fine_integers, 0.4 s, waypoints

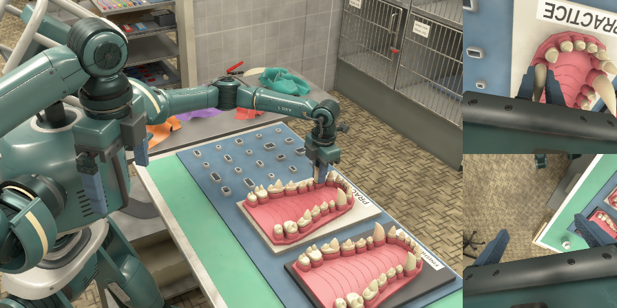R 299 -186 477, 0 0 -100, 0 100 0, 110. L 496 464 71, 0 0 -100, 70 -71 0, 18. Base. Camera 654 -656 910, -29 77 -57, 94 35 -1
29942,-18576,47737,0,31416,-2,11000,49598,46356,7091,29048,11948,-71,1807,0,0,0

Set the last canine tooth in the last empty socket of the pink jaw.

29947,-18605,47711,0,31415,-2,11000,49611,46356,6712,29156,11972,-25,7,-55,-25,-1
